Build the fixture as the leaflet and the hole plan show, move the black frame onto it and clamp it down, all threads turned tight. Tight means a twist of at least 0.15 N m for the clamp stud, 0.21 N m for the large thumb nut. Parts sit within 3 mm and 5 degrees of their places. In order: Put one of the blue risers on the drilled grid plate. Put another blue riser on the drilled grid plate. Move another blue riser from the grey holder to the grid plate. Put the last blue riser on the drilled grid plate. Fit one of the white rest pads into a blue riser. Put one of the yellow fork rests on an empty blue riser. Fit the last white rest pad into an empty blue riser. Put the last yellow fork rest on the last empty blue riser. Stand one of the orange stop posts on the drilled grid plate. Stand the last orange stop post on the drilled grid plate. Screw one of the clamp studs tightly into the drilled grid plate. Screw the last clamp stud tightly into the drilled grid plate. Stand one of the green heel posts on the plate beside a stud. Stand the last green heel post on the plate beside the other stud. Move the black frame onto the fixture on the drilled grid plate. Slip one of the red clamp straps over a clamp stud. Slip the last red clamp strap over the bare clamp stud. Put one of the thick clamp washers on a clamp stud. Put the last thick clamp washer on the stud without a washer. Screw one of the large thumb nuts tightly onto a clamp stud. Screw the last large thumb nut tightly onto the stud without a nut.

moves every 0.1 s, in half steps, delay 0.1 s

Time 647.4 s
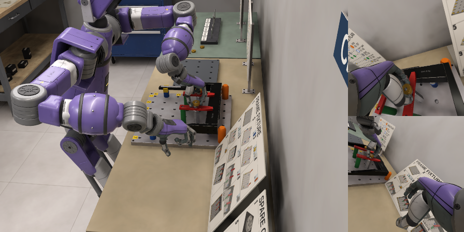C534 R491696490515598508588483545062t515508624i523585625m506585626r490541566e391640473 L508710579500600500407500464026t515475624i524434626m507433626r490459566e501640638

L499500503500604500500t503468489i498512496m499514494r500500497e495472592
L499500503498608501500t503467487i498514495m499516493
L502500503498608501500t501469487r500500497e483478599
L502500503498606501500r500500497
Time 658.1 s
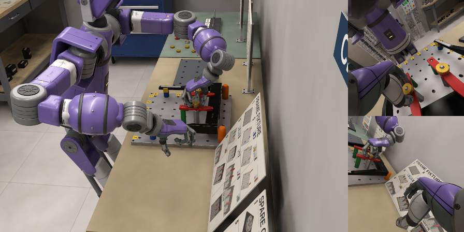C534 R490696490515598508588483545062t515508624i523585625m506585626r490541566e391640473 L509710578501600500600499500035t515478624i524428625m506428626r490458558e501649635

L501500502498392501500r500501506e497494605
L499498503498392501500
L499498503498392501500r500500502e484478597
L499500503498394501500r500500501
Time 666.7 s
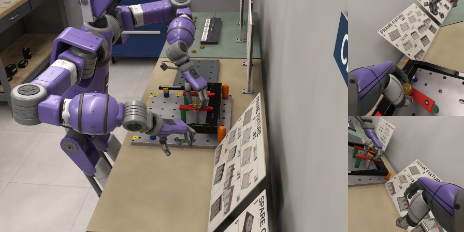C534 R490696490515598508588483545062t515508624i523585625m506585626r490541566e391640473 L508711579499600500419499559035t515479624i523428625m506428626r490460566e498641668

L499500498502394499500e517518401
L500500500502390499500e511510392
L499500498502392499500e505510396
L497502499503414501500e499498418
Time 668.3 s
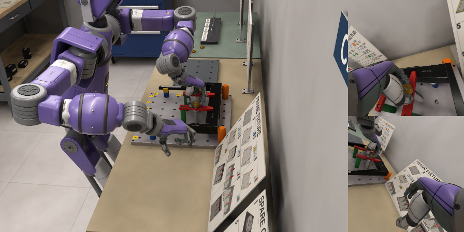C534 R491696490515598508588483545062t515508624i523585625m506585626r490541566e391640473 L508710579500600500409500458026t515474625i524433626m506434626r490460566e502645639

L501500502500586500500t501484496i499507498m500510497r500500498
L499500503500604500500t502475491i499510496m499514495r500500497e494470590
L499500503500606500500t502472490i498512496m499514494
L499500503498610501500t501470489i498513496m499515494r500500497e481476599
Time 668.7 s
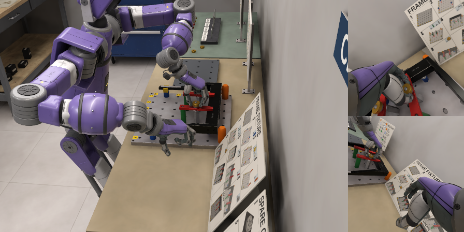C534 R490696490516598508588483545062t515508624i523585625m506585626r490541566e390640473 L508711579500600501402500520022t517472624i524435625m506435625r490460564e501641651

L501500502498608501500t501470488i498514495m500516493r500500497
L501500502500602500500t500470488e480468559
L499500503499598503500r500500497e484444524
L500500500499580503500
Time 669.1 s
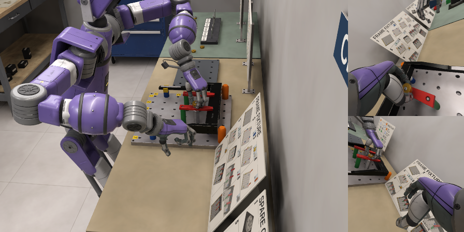C534 R491696490515598508588483545062t515508624i523585625m506585626r490541566e391640473 L508711579500600501445499583021t517471624i524435625m505435625r490460561e497635668

L500498500498560501500r500499497e494444478
L503498501498546501500e498472485
L504498500500544500500e504524507
L503498498499548498500t500475490i498512496m500514494r500499498e507572526
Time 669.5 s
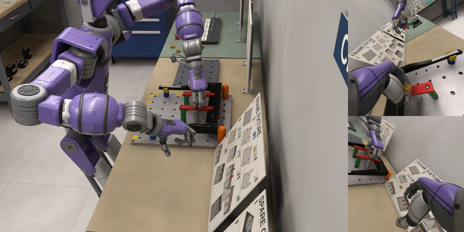C534 R490696490515598508588483545062t515508624i523585625m506585626r490541566e391640473 L508711579500600501486499599022t517471624i524435625m506435625r490459557e496624666

L503498498500560500500t500472489i497513496m500515494e507604524
L502498499500574500500t500470488m500516493r500499499e508604502
L503498501498586501500r500499500
L502498499500594500500i498514495
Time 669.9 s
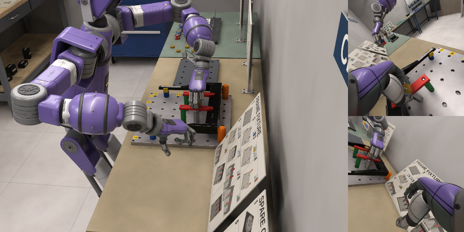C534 R491696490515599508588483545062t515508624i523585625m506585626r490541566e391640473 L508711579501600500534500594022t517472624i523435625m506435625r490458556e498643669

L502498499500604500500e519528416
L502498499501608502500
L501498497503606501500
L501498497502608499500e502496393
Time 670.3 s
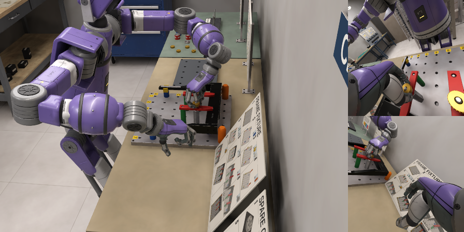C534 R491696490515599508588483545062t515508624i523585625m506585626r490541566e391640473 L509711579500600499590501543022t517472624i524435625m506435625r490457556e501651654

L501498497502608499500e497482396
L499498498502608499500
L499498498502588499500t499470488e489488429
L499498498502546499500
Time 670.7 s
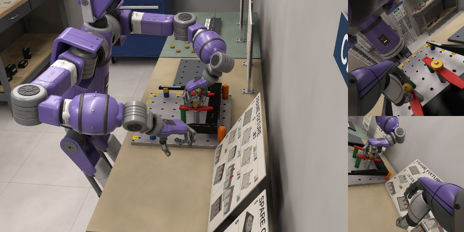C534 R491696490515599508588483545062t515508624i523585625m506585626r490541566e391640473 L509711579499600499594500467022t517472624i524435625m506435625r490457556e501650633

L499498498503514498500
hold
hold
L500498500t499483495i499508498m500509497
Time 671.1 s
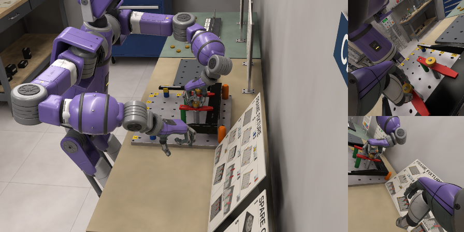C534 R491696490515599508588483545062t515508624i523585625m506585626r490541566e391640473 L509711579500600500590500456022t516472624i524435625m506435625r490457556e500649628

Lt500498500i500501500m500501500
Lt500501500i500499500m500499500
L500498500500498500500t500501500i500498500m500499500
L501500502500496500500t500501500i500498500m500498500
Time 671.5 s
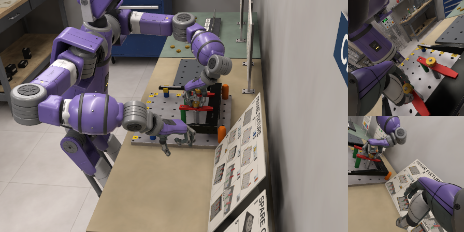C534 R490696490515598508588483545062t515508624i523585625m506585626r490541566e391640473 L509711579500600500590500456026t517474624i524433625m506434626r490457556e500648628

L501500502500486500500t500502500i500498500m500498500
L501500502502450499500t499505500i500495500m500495500r500501503
L501502502502414499500i499496500r500502506e509506565
L501502502500398500500t499502500i499498500r500503507
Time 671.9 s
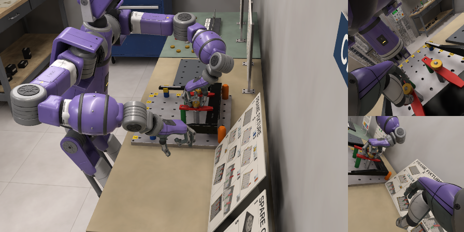C534 R490696490515598508588483545062t515508624i523585625m506585626r490541566e391640473 L509711579500600500598500481033t516477624i524429625m506430626r490458557e501649632

L501498502498392501500r500501506e504500603
L498498501498392501500r500500504
L498498501498390501500e490488607
L499500503498392501500r500500502
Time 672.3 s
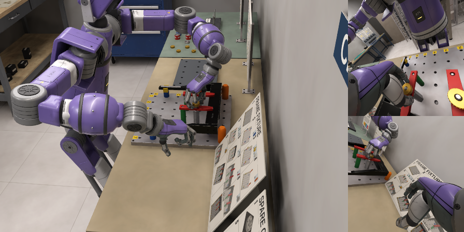C534 R491696490515598508588483545062t515508624i523585625m506585626r490541566e391640473 L509711579500600501582499557035t515478624i523428625m506428626r490460565e501650652

L501500502497394499500e481464584
L500500500497410499500e484446554
L500498500498424501500
L500500500500432500500
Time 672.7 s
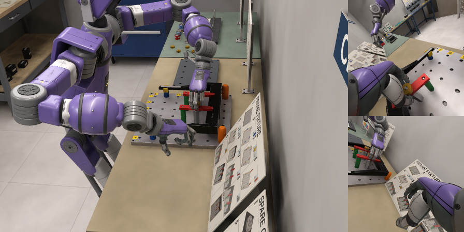C534 R490696490515598508588483545062t515508624i523585625m506585626r490541566e391640473 L509711579500600501523499597035t515478624i523429625m506428626r490460566e498642668

L498500501499438498500
L496498500498446501500e493448493
L496498500499448503500e497496507
L497500499500448500500e502542518
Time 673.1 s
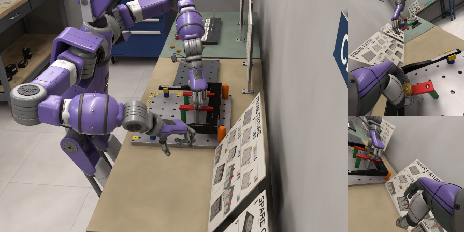C534 R490696490515598508588483545062t515508624i523585625m506585626r490541566e391640473 L508711579500600500480499598035t515478624i523429625m506428626r490460566e496629668

L500502500502434499500e504576518
L503500501500410500500
L504498500499396498500
L502498496501394497500
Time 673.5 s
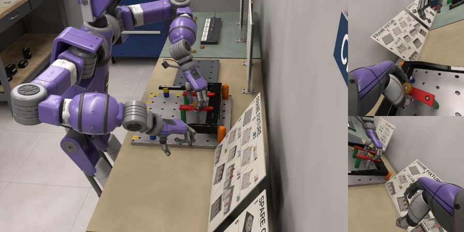C534 R491696490515598508588483545062t515508624i523585625m506585626r490541566e391640473 L508711579499600500430499571035t515478624i523429625m506428626r490460566e497641671

L501500497501394497500e522526409
L499500498502392499500e517512398
L500500500502390499500e511508392
L499500498502394499500e503494395
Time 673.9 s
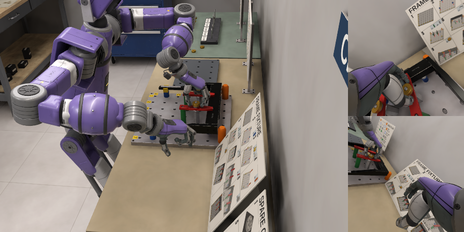C534 R491696490515598508588483545062t515508624i523585625m506585626r490541566e391640473 L509710579500600499400499498035t515478624i523429625m506428626r490460566e501647654

L497502499503422501500e500488423
L500498500504464500500
hold
hold
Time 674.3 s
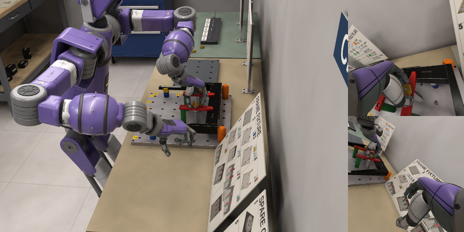C534 R490696490515598508588483545062t515508624i523585625m506585626r490541566e391640473 L509710579500600500411500454035t515478624i523429625m506428626r490460566e502646639

hold
hold
Lt500497500i500503500m500504499
Lt500495500i500504500m500506499
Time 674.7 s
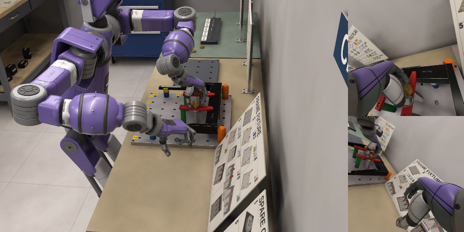C534 R490696490515598508588483545062t515508624i523585625m506585626r490541566e391640473 L508711579500600500411500454035t515478624i523429625m506428626r490460566e502646638

Li500504500m500506500
L500500500500502500500t500495500i500504500m500505500
L500500500500506500500t499500500i500504500m500505500
L500500500500518500500i500504500m500500499
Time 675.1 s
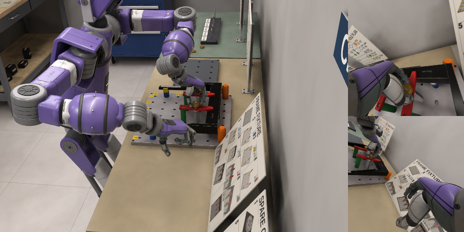C534 R490696490515598508588483545062t515508624i523585625m506585626r490541566e391640473 L508710579500600500411500455026t516474625i523433625m506434626r490460566e502646638

L500502500498552501500t500493498i500502499m500503498e501480539
L498502501498586501500t501479494i499507498m500508497r500500497
L498500501500604500500t503469489i498512496m499514495e494470590
L498500501500608500500t503467487i498514495m499516494r500500497
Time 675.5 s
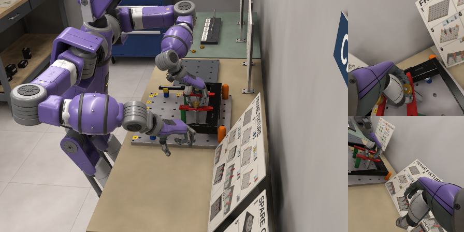C534 R490696490515598508588483545062t515508624i523585625m506585626r490541566e391640473 L508711579500600500400500500023t516472624i523435625m506434625r490460565e502642646

L501498502498606501500t502469488i498515495r500500497e483476595
L501500502498606501500r500500497
L499500503498604501500e479468562
L498500501499600503500r500500497e483446527
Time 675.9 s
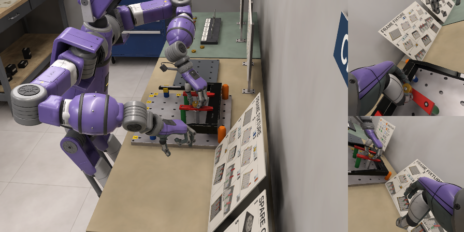C534 R490696490515598508588483545062t515508624i523585625m506585626r490541566e391640473 L508711579500600501431499572022t517471624i523435625m505435625r490460561e498637665

L498500501498580501500e489434493
L500500500498556501500
L503498501500546500500t500470488r500499498e498472485
L503498501500544500500e504524510
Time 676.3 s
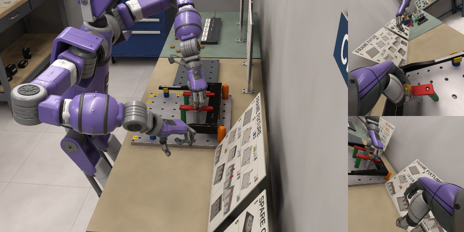C534 R491696490515598508588483545062t515508624i523585625m506585626r490541566e391640473 L508711579500600501478499598022t517471624i523435625m505435625r490460559e496625666

L502498499500546500500e507568526
L502500499500558500500r500499499e509600523
L500498500500572500500e509606506
L501498502500582500500
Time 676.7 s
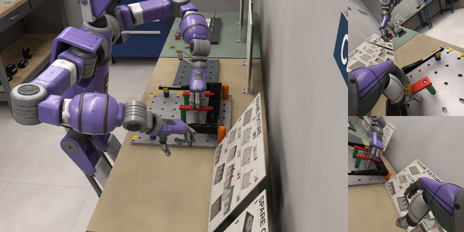C534 R490696490515599508588483545062t515508624i523585625m506585626r490541566e391640473 L508711579500600500518499598022t517471624i523435625m505435625r490458557e497637670

L502500499500594500500r500499499
L502500499500604500500e518530419
L500498500500608500500
L500498500500610500500e511506395
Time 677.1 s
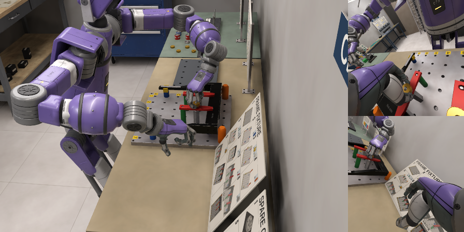C534 R490696490515599508588483545062t515508624i523585625m506585626r490541566e391640473 L509711579500600499579500562021t517471624i523435625m505435625r490457556e500650660

L500500500503608501500t498470488
L499498498503606498500e498486393
L500498500503610498500
L500498500502592499500t495470488e491486428
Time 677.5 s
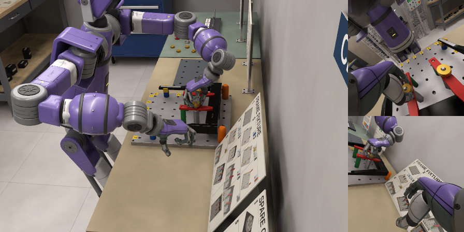C534 R491696490515599508588483545062t515508624i523585625m506585626r490541566e391640473 L509711579500600499599500487021t520471624i523435625m505436625r490457556e501650638

L498498501503550498500
Lt493469487i498516495m501513494
L500498504502504499500
hold
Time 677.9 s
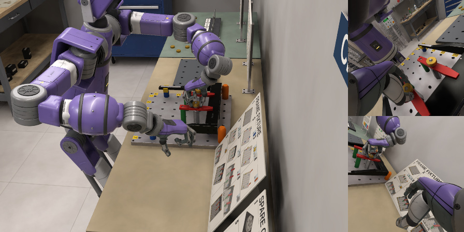C534 R491696490515598508588483545062t515508624i523585625m506585626r490541566e391640473 L508711578499600500590500457021t519472624i523434625m505437625r490457556e500649628

hold
L501500502t495481494i499510497m501508497
Lt499497499i500502499m500501499
Lt500501500i500499500m500499500
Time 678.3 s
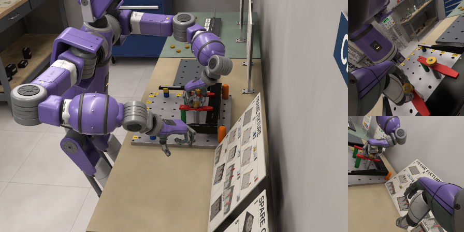C534 R490696490515598508588483545062t515508624i523585625m506585626r490541566e390640473 L508711578499600500590501456022t519472624i523434625m505437625r490457556e500649628

L502500503501500497500t500501500i500499500m500499500
L503500501501496497500t499501500i500498500m500498500
L503500501500488500500t499502500i500497500m500498500
L501502502500456500500t498506500i500494500m500494500r500501503
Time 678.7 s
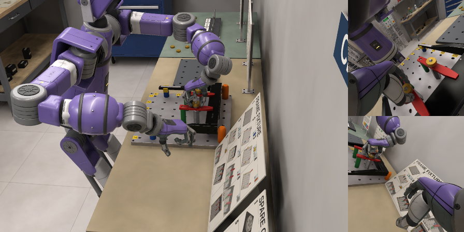C534 R490696490515598508588483545062t515508624i523585625m506585626r490541566e391640473 L509711579500600500591500458027t519474624i523432625m505434625r490457556e500649628

L501502502500422500500t497504500i500496500m501494500r500501505e508504559
L501500502500408500500i500499500r500501506
L500498500500404500500t497500500m501499500r500501506
L498500501498402501500r500501505e500498596
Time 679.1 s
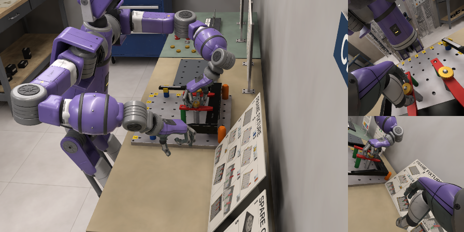C534 R491696490515598508588483545062t515508624i523585625m506585626r490541566e391640473 L509711579501600501599499514036t517478624i523428625m506428625r490458561e501650639

L500500500498402501500r500501504
L500498500498404501500r500501502e490486591
L498500501498402501500
L498500501497402499500e482464574
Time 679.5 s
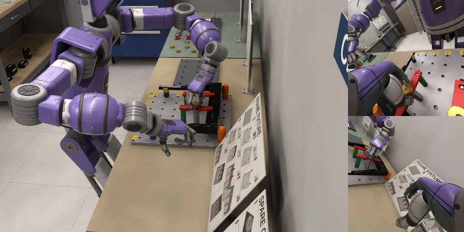C534 R491696490515598508588483545062t515508624i523585625m506585626r490541566e391640473 L509711579500600501565499576035t515478625i523429625m506429625r490460566e500648658

L498498501497410499500
L497496499497446499500
L497500499498480501500
hold
